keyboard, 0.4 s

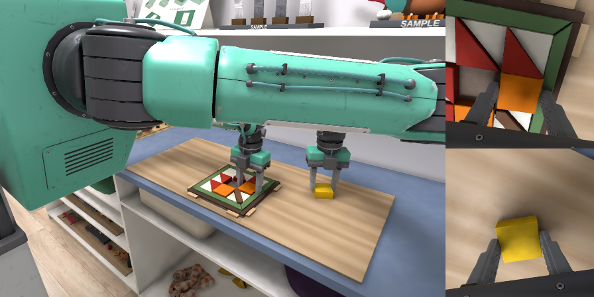R 292 446 709, 0 100 0, 99 0 -11, 50. L 71 446 718, -1 100 0, 78 1 -63, 56. Base. Camera 484, -1 41 91, 100 2 0

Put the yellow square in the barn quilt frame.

R> x9 L> r8 w1
